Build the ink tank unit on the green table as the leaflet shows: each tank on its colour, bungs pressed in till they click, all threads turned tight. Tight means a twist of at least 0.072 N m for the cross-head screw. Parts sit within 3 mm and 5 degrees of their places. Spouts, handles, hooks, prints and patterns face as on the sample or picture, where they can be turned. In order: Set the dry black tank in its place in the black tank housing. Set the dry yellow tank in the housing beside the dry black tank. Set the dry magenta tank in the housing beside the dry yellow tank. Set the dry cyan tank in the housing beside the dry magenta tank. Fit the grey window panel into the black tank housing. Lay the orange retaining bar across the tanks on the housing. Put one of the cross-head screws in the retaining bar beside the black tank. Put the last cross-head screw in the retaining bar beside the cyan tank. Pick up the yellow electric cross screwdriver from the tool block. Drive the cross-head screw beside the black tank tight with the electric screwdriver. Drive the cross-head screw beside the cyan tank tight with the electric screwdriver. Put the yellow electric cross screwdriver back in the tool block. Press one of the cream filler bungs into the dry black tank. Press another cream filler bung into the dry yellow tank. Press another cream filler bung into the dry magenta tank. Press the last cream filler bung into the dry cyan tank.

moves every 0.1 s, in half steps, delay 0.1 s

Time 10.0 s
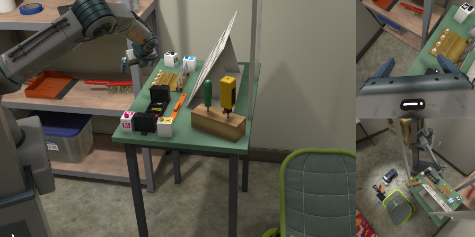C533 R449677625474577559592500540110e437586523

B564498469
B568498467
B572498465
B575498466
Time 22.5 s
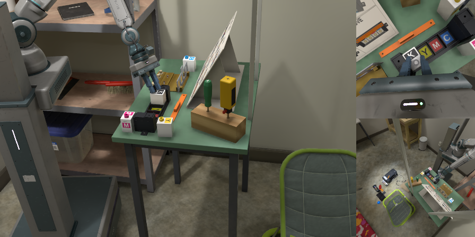C533 R467696606537586466432500427023e407570655

R503452476500496498500
R507450451498490496503
R515458419497486494500
R517472401497482494504
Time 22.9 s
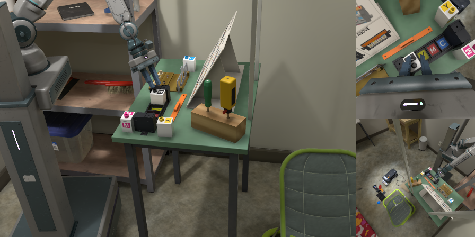C533 R468686597541585467437500423026e404562646

R520484392497478494500
R520492388495476491504
R518500387493476491500e518506393
R518508391493478491500e519516399
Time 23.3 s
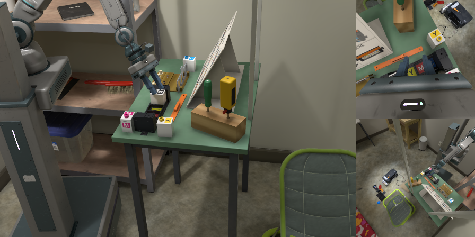C533 R472684575550582471450500414034e408561623

R517518399495480491500e520526406
R514526411497484494500e519534416
R509530439496490496500e520534444
R505530468496494496500
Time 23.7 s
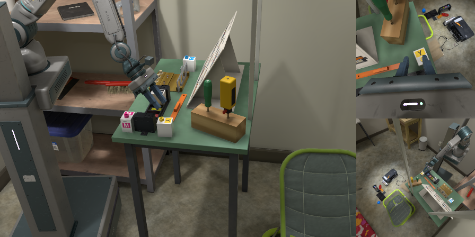C533 R475689557556579475460500408034e412567606

R503518488
R500508496
hold
hold
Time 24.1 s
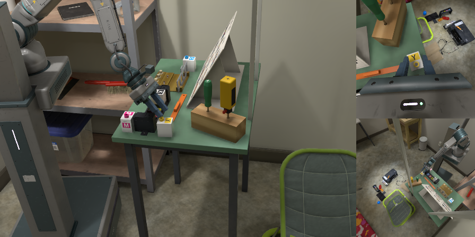C533 R476691556558578475461499408034e414569605

R498510502
R496522502502500502500
R498530502
R500528500
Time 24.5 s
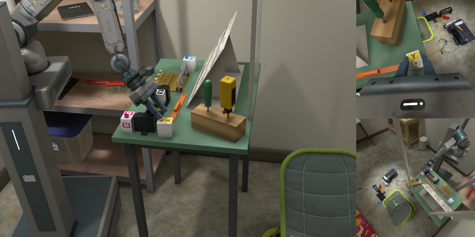C533 R475694556557578476461500408034e416571604

hold
R500504500
hold
R500500500500500500477
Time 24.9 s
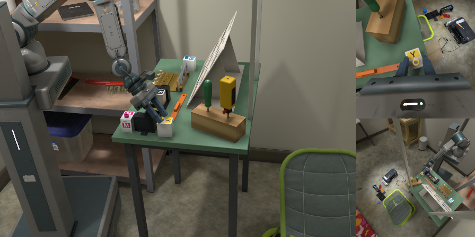C533 R475697556557578476461500408034e417573605

hold
hold
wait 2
R498500500500500500495
hold
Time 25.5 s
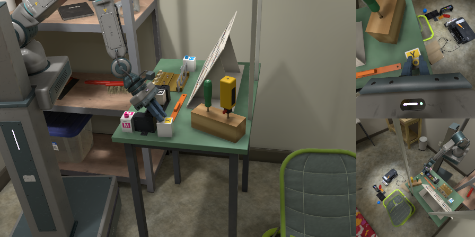C533 R475697556557578476461500408016e417573605

hold
R500500500
R500492500
R502478500
R506458505
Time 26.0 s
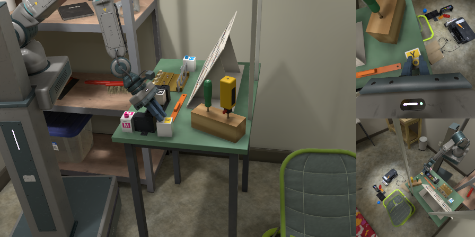C533 R475695556557578476461500408016e416572604

R515438512
R517430532500502500500
R510430559500504500500
R499442582500506500500
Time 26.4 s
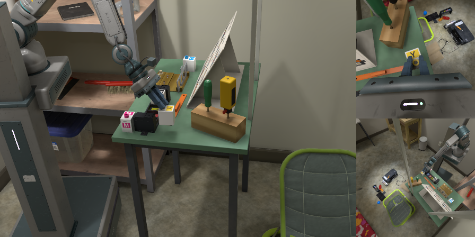C533 R478682562557578475460500408016e409562609

R488452595500506500500
R477468598500508500500
R469480599500508500500
R462494592
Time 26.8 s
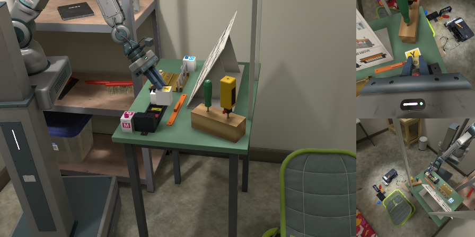C533 R473675582556578472455500411016e402556629

R457506580500504500500
R457514560500504500500
R465516540
R477512522
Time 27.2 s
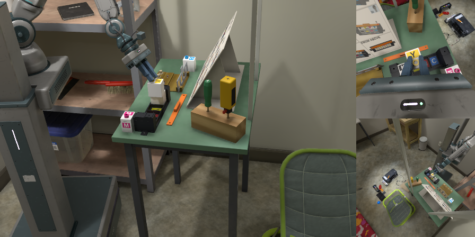C533 R465677595555578471453500412016e398555643

R491506507
hold
hold
hold
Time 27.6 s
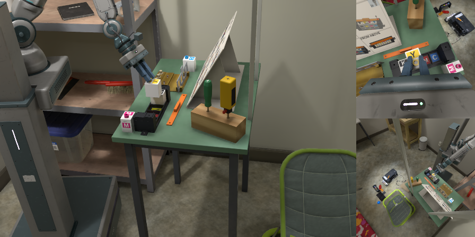C533 R464677596555578471453500412016e398556644

R500512500500502500500
R500526502
R502544502
R500554500
R498554498
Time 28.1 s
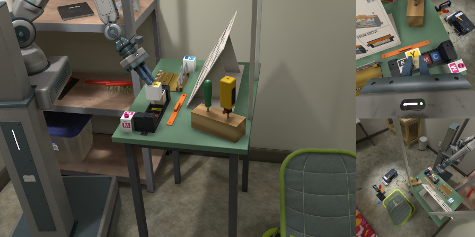C533 R464684596555578470452500412016e404562646

R498546500
R500534500e525532515
R500526500e519526514
R500520500e513520507
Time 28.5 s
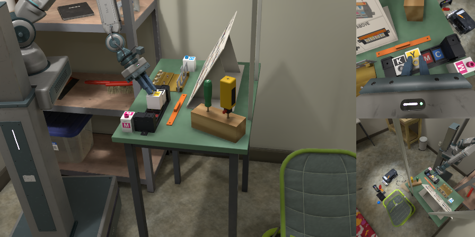C533 R464692596555578470452500412016e410569648

R500518500e512516503
R500512500e508510503
Re504504502
hold
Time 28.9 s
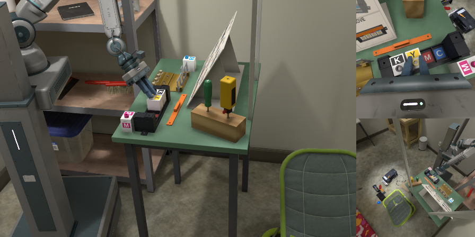C533 R464695596555578470452500412016e411571649

hold
R500502500500500500510
R500502500500500500507
R500500500
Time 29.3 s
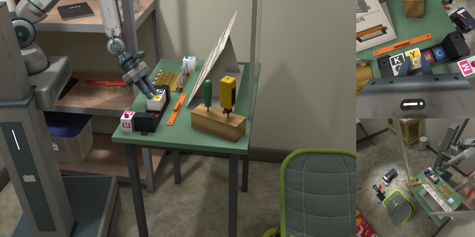C533 R464695596555578470452500412023e412571649

hold
hold
hold
R500482500
R498466498500498502500
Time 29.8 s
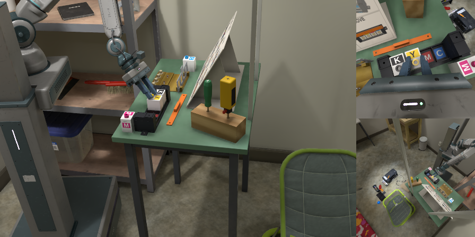C533 R464693596555578470452500412023e411570649

R484454478500490504500
R469456452501480508505
R455468433503470512500
R450482426503464512505
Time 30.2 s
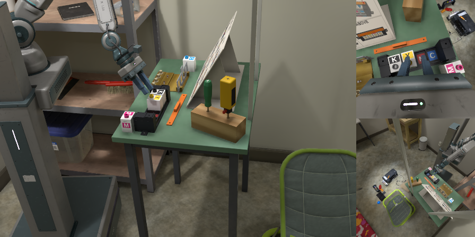C533 R457686586553582479467498406033e405559634

R448496426503460512500
R450504428503460510500
R450512428503462508500
R451520432503466506500
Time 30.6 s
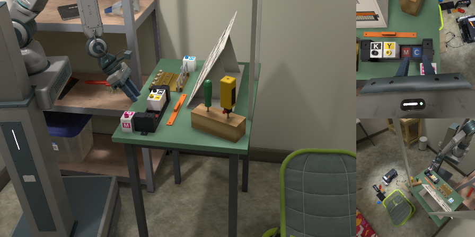C533 R448687573552585493490498400033e402556609

R463528450504474504500
R477528469502482502500
R491520489
hold
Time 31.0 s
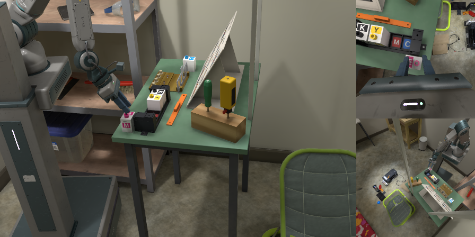C533 R443692565550586502504499400033e404560599

R500500500
hold
R500502500
R498512500
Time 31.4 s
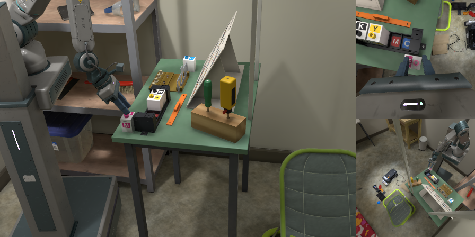C533 R443692565550586501504499400033e404560599

R498522500
R500526500502500500500
R500524502
R500516500
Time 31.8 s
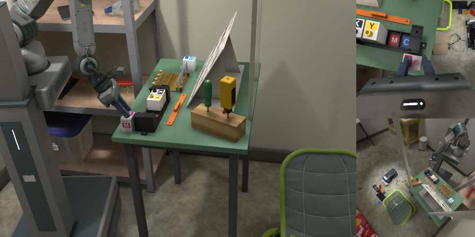C533 R443696565550587502504500400033e408564597

R500506500
hold
R500498500500500500478
hold
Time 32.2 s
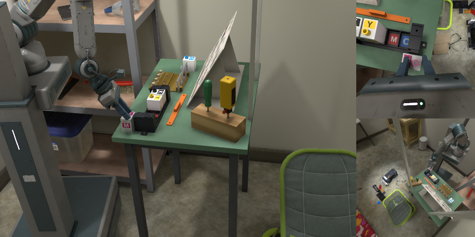C533 R443697565550587502504500400016e408565597

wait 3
R500500500500500500495
hold
hold
R500484500
R498468502500504502500
R495460508501514506500
